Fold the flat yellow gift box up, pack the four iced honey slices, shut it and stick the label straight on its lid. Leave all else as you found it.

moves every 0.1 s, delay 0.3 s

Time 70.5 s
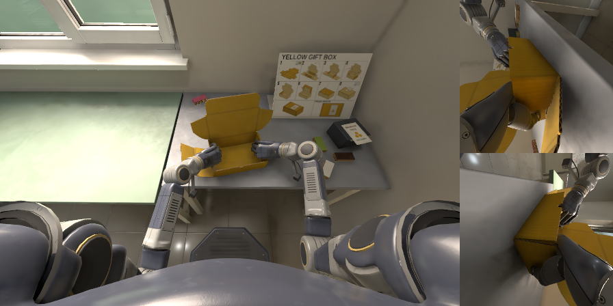C558 R537655352490569572401502484004t513538623i520556624m504557624r488557621l473557609e563631248 L481655346488564576402502482000t510459623i523447626m504447625r488448621l473446608e449630230 E500558

hold
R500504499502499501500t504523490i500491496m500494498l499500500 Lt503482493i500510496m500504499r500503499
R500506500504498502500t503519492i500493497m500495498r500498499 L501501499t501496499i499503500m500501500r500501500
R500509500505497503500t503516494i500495498m500496499 Lt500501500i499499500m500499500r500499500l500499500
R500512500506497503500t503514495i500496499m500497499l501499500 Lt500502500i499498500m500497500r500498500l500497500
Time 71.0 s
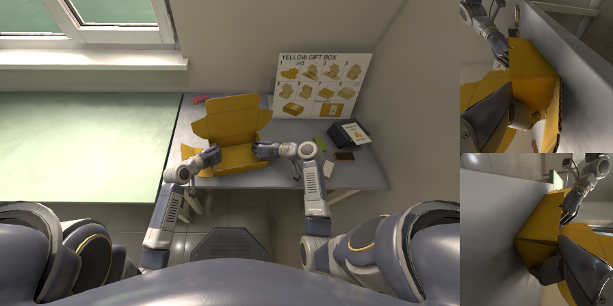C558 R537655352489569572401502484004t513538623i520556624m504557624r488557621l473557609e563631248 L481655346488564576402502483000t510459623i521446626m504447625r488448621l473446608e449630230 E500558

R501514501507496503500t503513496i500497499r500499500 L501498497t500503500i499496500m500496500r500496500l500496500
Rt503512496i500498499 L503490488t501505500i499493500m500494500r500493500l500493500
R501514501506497502500t503511496m501498499 L505480479t503515501i500486500m500488500r500490500l498487501
L506467474t504513501m500489500l499488501
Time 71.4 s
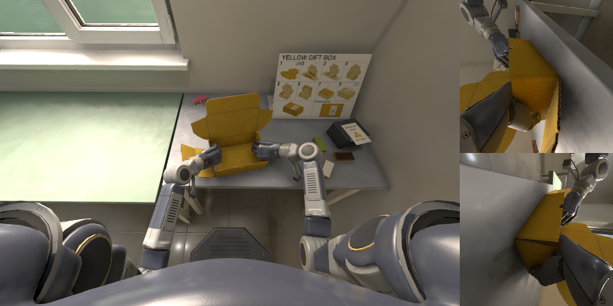C558 R537655353487566574402500483005t514537623i521556624m504557625r487557621l472557609e563632249 L482655346488564576402502483002t509462623i520444626m504445625r488446622l473444608e449630231 E500558

Rt502509497 L505457474t504508501i501493499r499491500l500491500
Ri500497499m500497499 L502453477499499499500m500497500
L496456482498499495500
L484471489497498489500i501500500
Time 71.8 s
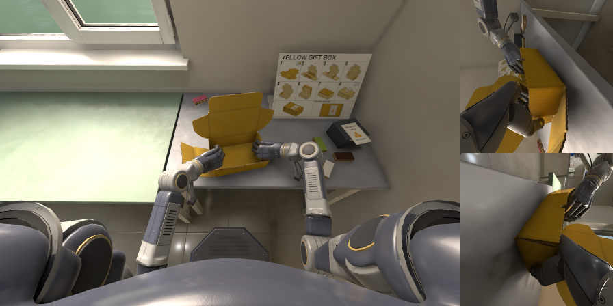C558 R537655353486567573402500481005t514538623i521558624m504558625r487558621l473557609e564631249 L483643336488564576401502483028t513475624i520431626m504432625r488436622l471431609e450629224 E500558

L475486494495497484500r500499500
L471496498495496482500
L470501500496496482500
L470503501495496482500
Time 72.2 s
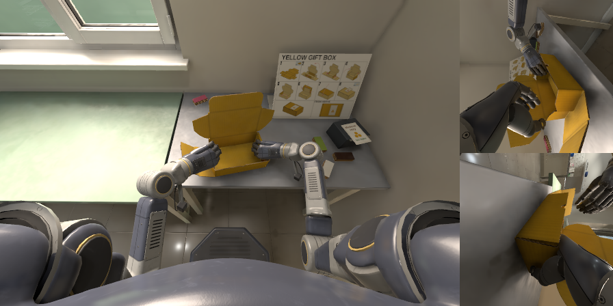C558 R537655353485567573402500481006t514537623i521558624m504558625r487557621l473557609e564631250 L479628328494568573403513480030t514476625i521430625m504431625r487431622l472428609e451627221 E500558

L471503501495497482500
L471503501496497482500
L471504500495496482500
L471504500495496482500
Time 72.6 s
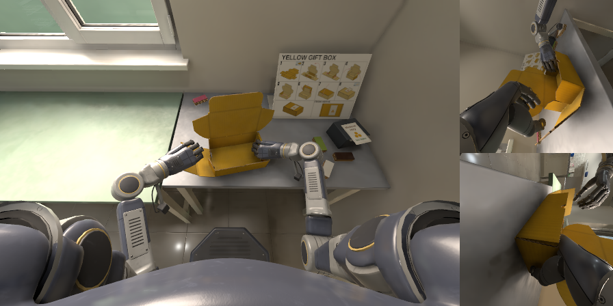C558 R537655353485566573402500481006t514537623i521558624m504558625r487557621l473557609e564631250 L466628327510573568411537473030t514476625i521431625m504431625r487430622l472428609e456627221 E500558

L471504500496496482500
L471505500495497482500
L474511501495497484500
L484527503496497488500
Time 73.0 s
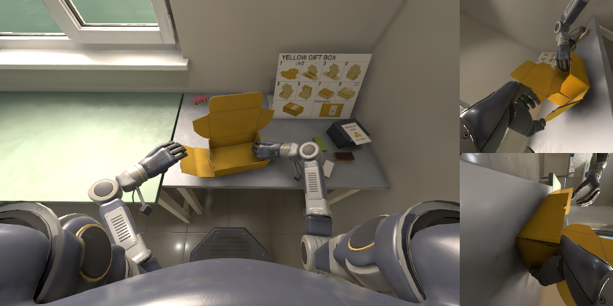C558 R537655353486566573402500481006t513537623i521558624m504558625r487557621l473557609e564631249 L454629327527572564426558466030t514476625i521431625m504431625r487430622l472428609e458629227 E500558

L494538505497498492500
L501534505499499496500
L505524504
L504512502
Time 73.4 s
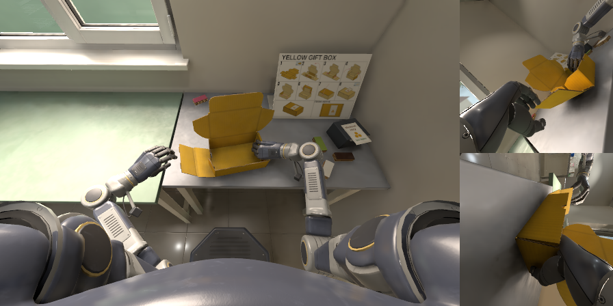C558 R537655353486566573402500481006t513537623i521558624m504558625r487557621l473557609e564631249 L445638327540568561443571459030t514476625i521431625m504431625r487430622l472428609e458630233 E500558

hold
hold
hold
L501501501
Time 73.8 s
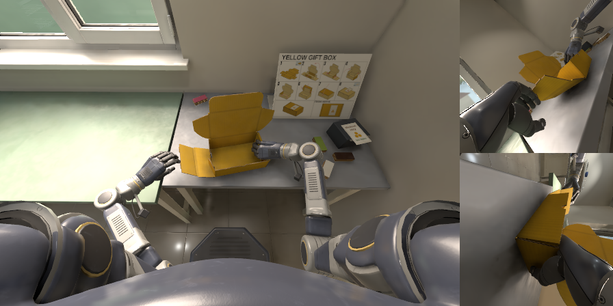C558 R537655353485566573402500481006t513537623i521558624m504558625r487557621l473557609e564631249 L445646328541567561444572458030t514476625i521431625m504431625r487430622l472428609e458630233 E500558

R500512501506499501500
R499512500507499499500
R498512500507498498500
R498512500507498497500
R499511501507499497500
R499511501
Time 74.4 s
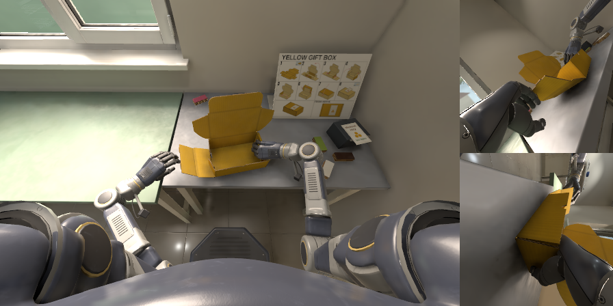C558 R537655353487566574402502481006t513537623i521558624m504558625r487557622l473557609e563631249 L445646328541567561444572458030t514476625i521431625m504431625r487430622l472428609e458630233 E500558

hold
hold
L509505500502505499500t501505500i500495500m500494500r500495500l500494500
L518507500504511497500t501510500i500490500m500490500r500490500l500490500
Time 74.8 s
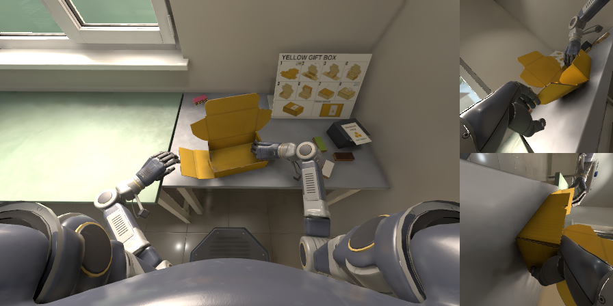C558 R537655353490566575402507481006t513537623i521558624m504558625r487557621l473557609e563632249 L445646328541567561444572458030t514476625i521431625m504431625r487430622l472428609e458630233 E500558

L522496506503514498500
L522483512502516500500t500505500i500494500m500495500
L522477515501516501500i500498500m500497500
L523477516501516501500m500499500
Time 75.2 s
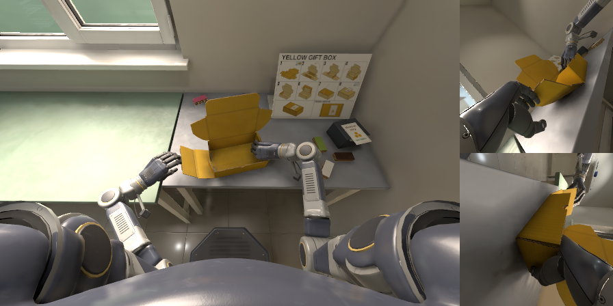C558 R537655353490566575402507481006t513537623i521558624m504558625r487557621l473557609e563632249 L449648328547565560443574465040t515480625i521426625m504425625r487425622l472422609e457631234 E500558

L527482516500514501500
L532488515500512501500
L534491515500511501500
L534493515499511501500
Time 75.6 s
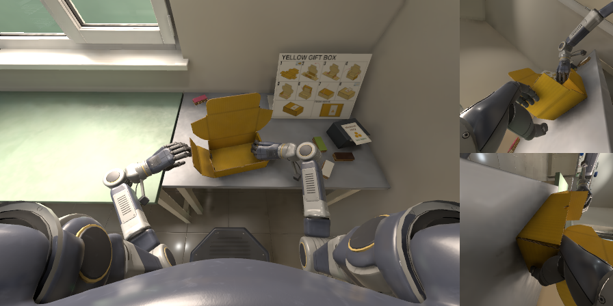C558 R537655353490565575402507481006t513537623i521558624m504558625r487557621l473557609e563632248 L459639333560563549436575482050t515486625i521420625m504420625r487420622l472418609e451632244 E500558

L531498513499510502500
L527505509499508503500
L521516502500505502500
L516524497
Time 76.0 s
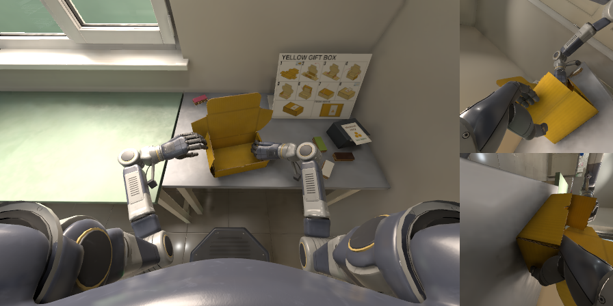C558 R537655353490565575402507481006t513537623i521558624m504558625r487557621l473557609e562632248 L474634339567565536432573493050t515486625i521421625m504420625r487420622l472418609e447632253 E500558

L510518496
hold
hold
Li500502500
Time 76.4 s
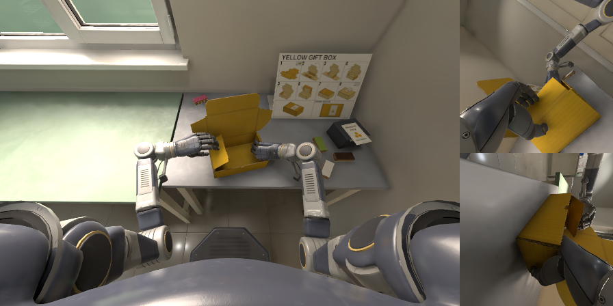C558 R537655352490565575402507481006t513537623i521558624m504558625r487557621l473557609e562632248 L483640340568567530430572499050t515486625i521420625m504420625r487420622l472418609e447632255 E500558

L503503501499500501500i500504500m500504500r500504500l500505500
L503506501499499503500i500505500m500505500r500505500l500506500
L504508501498499506500m500505500r500505500l500506500
L505509502497498511500i501500500m500501500r500504500l500502500
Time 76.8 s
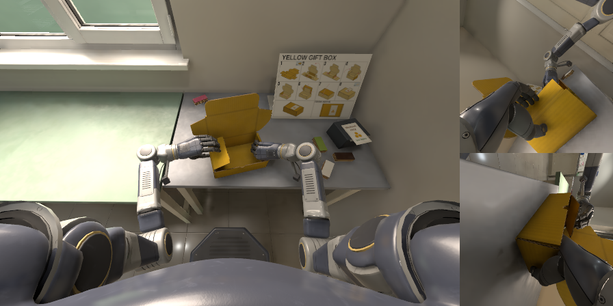C558 R537655353491565575402508481006t513537623i521558624m504557625r487557621l473557609e562632248 L484641339568567531430572499051t514486624i521419625m504421625r487420622l472419609e447632254 E500558

L505509502496497516500t502492499i500502499m500502499r500502500
L504508502495496518500t501491499
L504507502495496518500i500504500m500502500r500501500l500501500
L504506502496496517500i500504500m500503500r500502500l500502500
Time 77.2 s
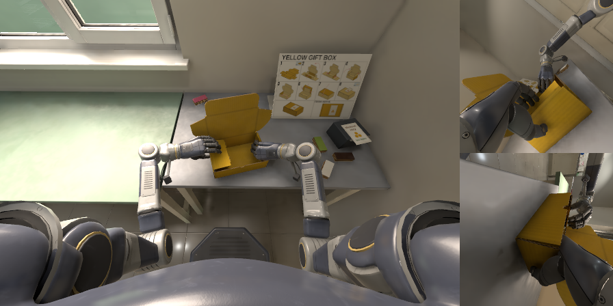C558 R537655353491565575402508481006t513537623i521558624m504558625r487557621l473557609e562632248 L485644340558576530422562495049t514486624i521421625m504424625r487426622l472425609e448632254 E500558

L503507502496496517500t502496500i500504500m500503500
L502508502495496518500t502496500i500504500r500503500l501503500
L501507503495496518500t501495500i500504500m500502500
L501505502496496517500m500503500r500502500l500502500
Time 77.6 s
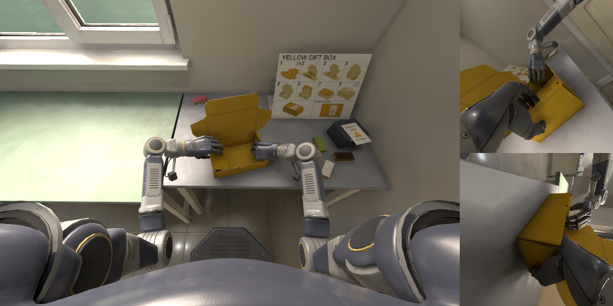C558 R537655353491565575402508481006t513537623i521558624m504558625r487557621l473557609e562632248 L485647340535590528409539487039t514480624i521424625m504426625r487428622l472426609e448632254 E500558

L500504502497496515500t500497500i500503500r500502500l500502500
L500504501497497513500t499497500i500504500m500503500r500503500l500503500
L500503501497497511500t500496499i500503500
L499502501498498507500t501496499i500503500m500503500r500503500l500503500
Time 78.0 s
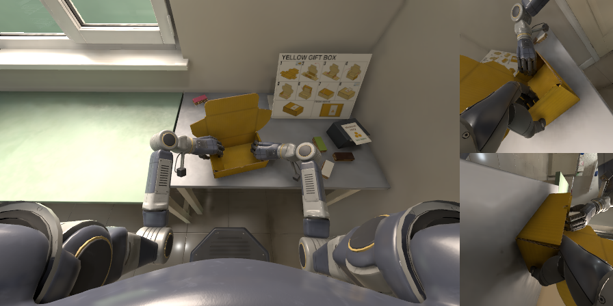C558 R537655353491565575402508481006t513537623i521558624m504558625r487557621l473557609e562632248 L484650340509597523403513480032t515476624i521428625m504429625r487431622l472429609e447631257 E500558

Lt501497500
Lr500502500l500502500
Lt500498500i500503500m500503500r500502500l500502500
L501500501502500500500t500497500r500502500l500502500
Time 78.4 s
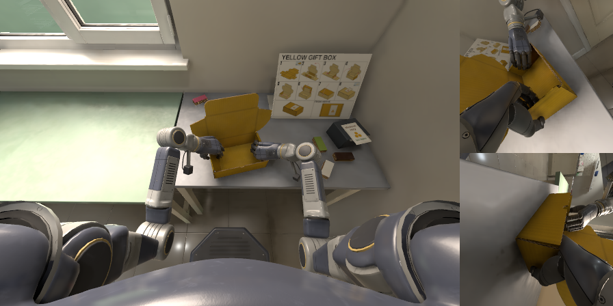C558 R537655352491565575402508481006t513537623i521558624m504558625r487557621l473557609e562632248 L483651340495598519403500476025t515471623i521430625m504432625r487434622l473432609e447631259 E500558

L500501500507500502500t500497499i500504499m500504499r500503500l500502500
L500502499513500503500t500495499i500504499m500504499l500502500
L500503498515500504500t500494499i500505499m500505499l500502500
L500503498516500504500t500493498i499505499
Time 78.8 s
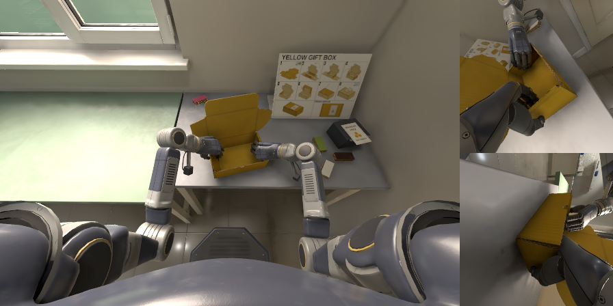C558 R537655352491565575402508481006t513537623i521558624m504558625r487557621l473557609e562632248 L483651340495597522403500477023t516470624i521432625m504433625r487436622l472435609e447631259 E500558

L499503499516500504500t500492498i499506499r500502500
L499503499516500504500t501491498i499507499m500505499l500501500
L499504500516500504500i500508498m500505498
L499504500516500505500t501490497i500509498m501506498r500502500l500501500
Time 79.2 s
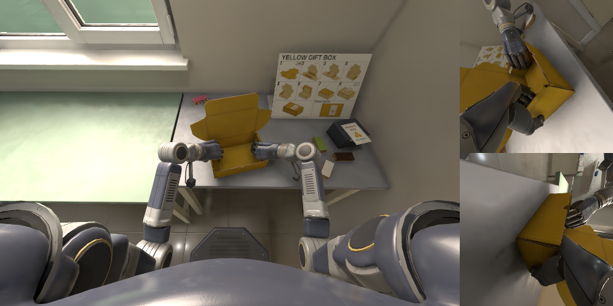C558 R537655353491565575402508481006t513537623i521558624m504558625r487557621l473557609e562632248 L483651340490589544403500477019t515468623i521432625m504435625r487438622l472437609e447632247 E500558

L499504500516500505500t501489497i500510498m501506498l500501500
L498504500515500504500t501488496i499510498
L498504501509499502500t501487496i499511498m500506498
L498503502503499501500t501486496i499512497m500507498l500501500
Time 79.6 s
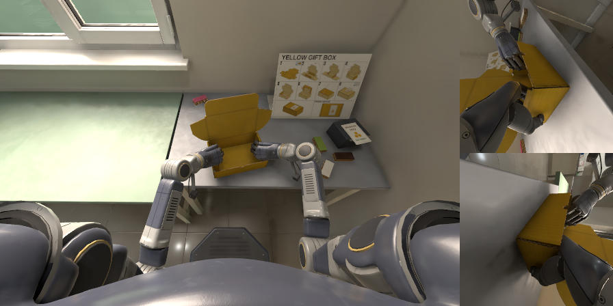C558 R537655353491565575402508481006t513537623i521558624m504558625r487557621l473557609e562632248 L482651340485575564403500477016t516466623i521433625m504436625r487440622l472438609e447631234 E500558

L499502502t502486495i499513496m500507497r500501499
Lt502485494m500507497
Lt502484494i500513496
Lt502483493i500513496m500507497
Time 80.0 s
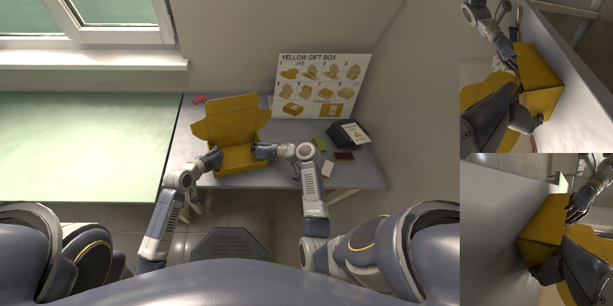C558 R537655353491565575402508482006t513537623i521558624m504558625r487557621l473557609e562632248 L482652340483567572403500477014t515465623i521434625m504437626r487440622l472439609e447629227 E500558

Lt503482493i500514496m500508497
Lt503480493i499515496m501509497r500502500l500501500
Lt503479492i499516495
Lt503478491i499517495m501510496l500501500
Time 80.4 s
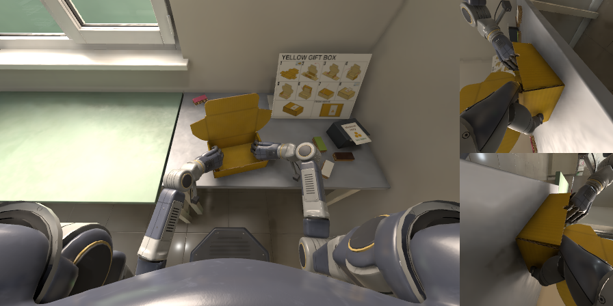C558 R537655353491565575402508482006t513537623i521558624m504558625r487557621l473557609e562632248 L482652340483567572403500477013t515464622i521435625m504437625r487440621l472439609e447629227 E500558

Lt503476490i499518494m500511496r501505498l500501500
hold
Lt504474489i498518494l500501500
L499502502t504477490i498515495
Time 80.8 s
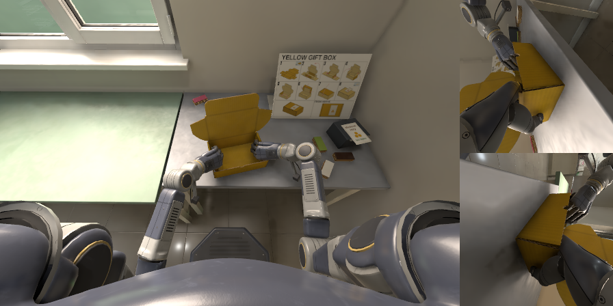C558 R537655353491565575402508482006t513537623i521558624m504558625r487557621l473557609e562632248 L482652340483567572403500477012t515464623i522436625m505438625r487441622l472440609e447629227 E500558

R500511501 L499507503t504482493i499512496m500508496r500503499
L500512504t504486495i500510497m500507497
L500515503t505489496i500507497
L500516503t505490497i500505499m500504498
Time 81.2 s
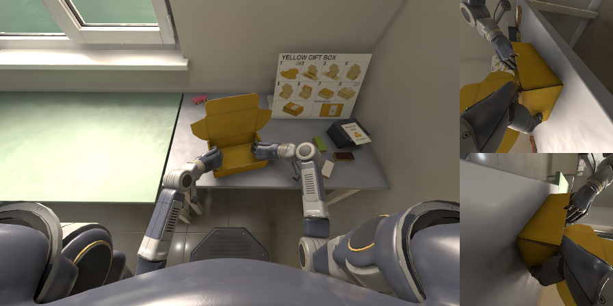C558 R537655353491565575402508482006t513537623i521558624m504557625r487557621l473557609e562632248 L482652340483567572403499477008t514462622i521439625m504440625r487442621l472441609e447629227 E500558

L500517503t503490497m501503499r501502500
L500517502499500501500t503491498i500503500
Li500502499
L499516502500501501500t503491498m500501500
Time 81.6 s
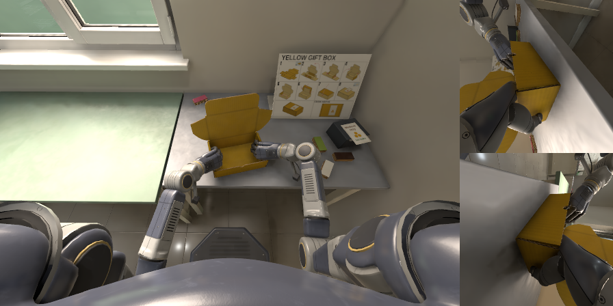C558 R537655353491565575402508482006t513537623i521558624m504557625r487557621l473557609e562632249 L482654341483566573403501477006t513463622i521442624m504442624r487442621l472441609e447629227 E500558

Lt503492498i500501500
hold
L500514502i500501500
Lt504490497i500503499m500503499l500502500
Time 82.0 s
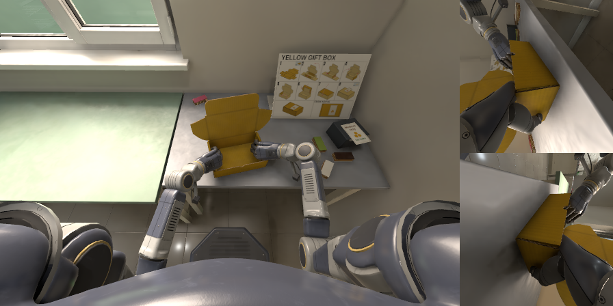C558 R537655353491565575402508482006t513537623i521558624m504557625r487557621l473557609e562632249 L481655341482567572403500476006t512463623i521443624m504442624r488442622l472441609e447629227 E500558

Lt504489497i500504499
L500514502502502501500t505479492i499508497m500506498r500503499
L500516502503502501500t506472487i499512495m500508497r500504498
L500517502503501501500
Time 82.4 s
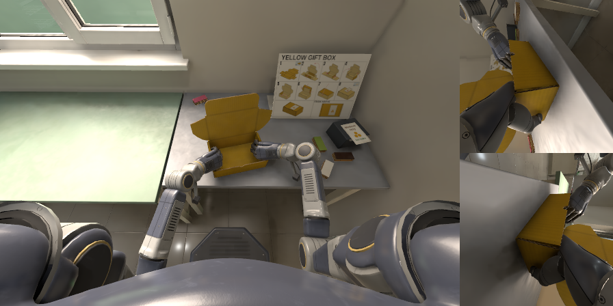C558 R537655353491565575402508482006t513537623i521558624m504557625r487557621l473557609e562632249 L481655341482567572403500475006t512463623i521443624m504443624r488442622l472442609e447629227 E500558

L500519502503502501500t506472487l500501500e503498492
L500519502504502502500l501501500
L500519502504502502500l501502500
hold
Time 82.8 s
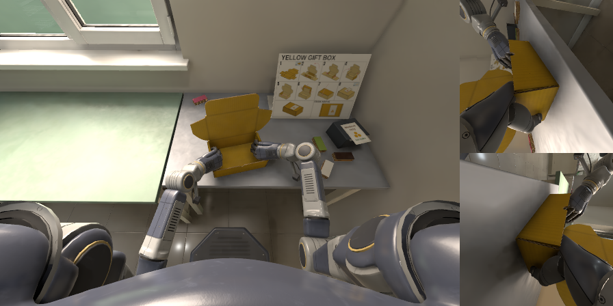C558 R537655353491565575402508482006t513537623i521558624m504557625r487557621l473557609e562632249 L481655341481566572403500475004t512463623i521444624m504443624r488443621l472443609e447629227 E500558

L500519502505503502500
L500516502
L500513502
L500512502
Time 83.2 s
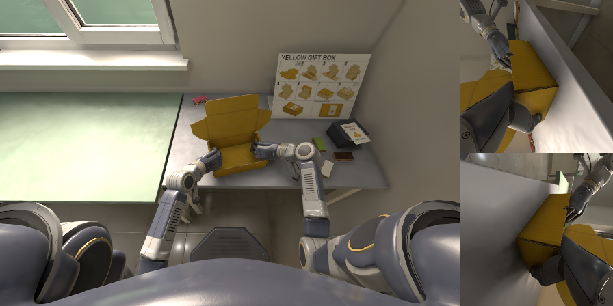C558 R536655353491565575402508482006t513537623i521558624m504557625r487557621l473557609e562632249 L481655341481566572403500475004t512463623i521444624m504443624r487443621l472443609e448629227 E500558

hold
L500512502504502501500
hold
hold
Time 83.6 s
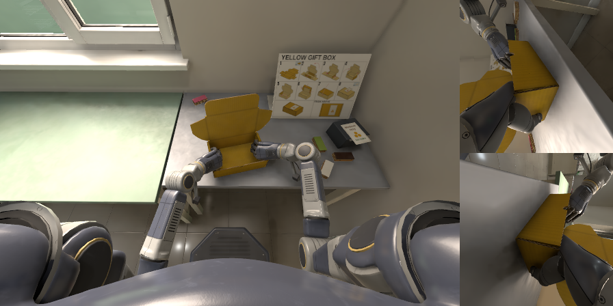C558 R536655353491565575402508482006t513537623i521558624m504557625r487557621l473557609e562632249 L481655341481566573403499475004t512462623i521444624m504443624r487443621l473443609e448629226 E500558

R500508501t502508498i499498499m500498499 L500508502t505477490i499510496m501507497r500503499
R500505501t501503499i500499500m500499500 L500505502t502490497i500504499m500503499r500501500l500501500
R500501501t500499500i500501500m500501500r500501500 L500501502t500501500i500499500m500499500r500499500l500499500
R500496500t500498500i500502500m500502500r500502500l500502500 L500496501t500502500i500498500m500498500r500498500l500498500
R501484498t500497500i500503500m500503500r500504500l500504500 L500484500t500503500i500497500m500497500r500497500l500498500
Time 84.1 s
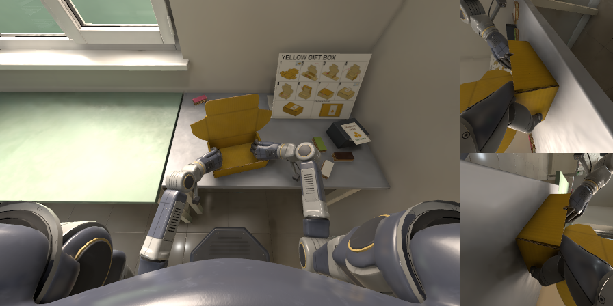C558 R536655353491565575402508482006t513537623i521558624m504558625r487557621l473557609e562632249 L481655341481566572403499475004t512462623i521444624m504443625r487443621l473443609e448629226 E500558

R502472494t500497500i500504500m500504500r500505500l500505500 L502472495t500503500i500497500m500496500r500496500l500495500
R504464483t500489501i500512501m500512500r500509500l500514500 L505464483502501499500t501511501i500489501m500490500r500491500l499487500
R506462473500500501500t501481501i500520501m500515500r500520500l498521501 L504461473501499498500i500491501r500491500l499488500
R506471474497506503500t501475501i500525501m500519501r500525500l498526500 L495469478498494495500t502507501r500493500l500492500
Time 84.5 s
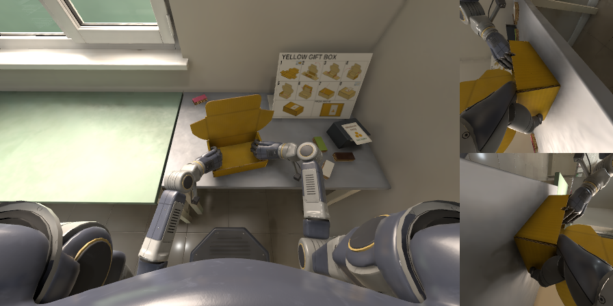C558 R536652352490563577402507481011t514534623i521561624m504560625r487559621l473558609e561632247 L481651340481565574403499476010t513465623i521441624m504441625r487440621l473441610e448629224 E500558

R506482481495512505500t501474500i500525500m500522501r500528500l499522497 L485481490494489492500t501503500i500498500m500497500l500496499
R504492490493515506500t501476500i500520500m500525500r500520500l501516495 L478490500493487490500
R503498496492515507500i500510500m500519499r500512499l501512495 L475495506493486489500i500499500r500499500l500499500
R502500498493515507500t500492499i500504500r500507500 L475497507493486489500
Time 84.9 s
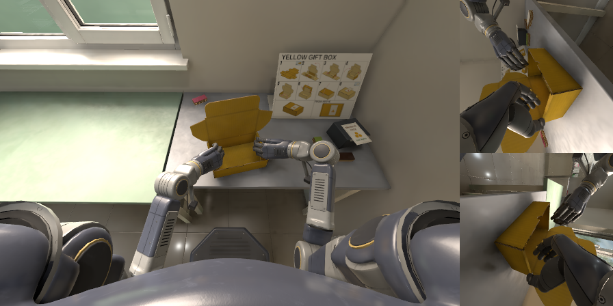C558 R539637343491563577401505484048t514516624i521581626m504576625r487579622l471582610e556632244 L481636332481565573404503473029t514475624i521431625m504431625r487431621l472429610e447627220 E500558

R502499498493516506500i500502500 L476497507493486489500
R502499497493516506500 L475497507493486489500
R502499497493516507500l500502499 L475497507493486489500
R503499498493515507500 L475497507493487490500
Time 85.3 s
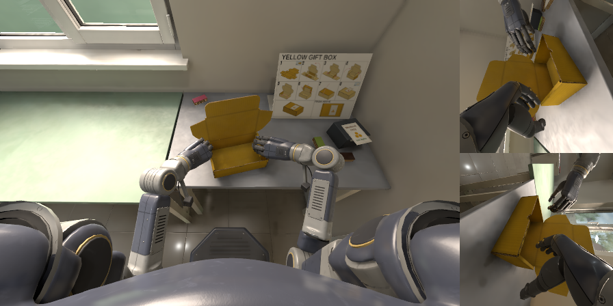C558 R541635340501571570400494507094t515492624i521601626m504601625r487601621l472599605e551632239 L471633333479576561413513453031t514476624i521430625m504430625r487429622l472427609e450628223 E500558

R503500498493515506500 L475497507494487490500
R503500498493516506500 L475497507494486489500
R503499497493515507500 L474497506493486489500
R503499498493515507500 L474497506493486490500
